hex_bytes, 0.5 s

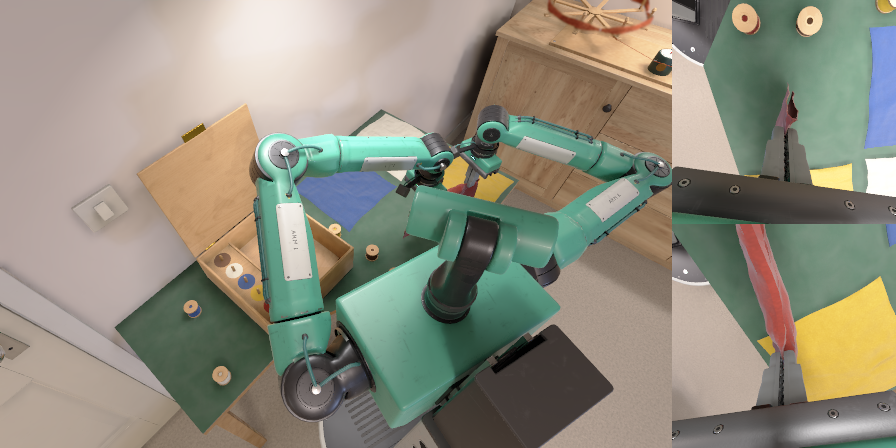R 371 848 742, -1 100 -1, -48 1 88, 2. L 213 845 646, 0 100 0, -49 0 87, 2. Base. Camera 1019, -2 82 58, 100 2 0

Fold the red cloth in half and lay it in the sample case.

8008297F57F57ED7E4FDD8037FC802800800800FAB800800800
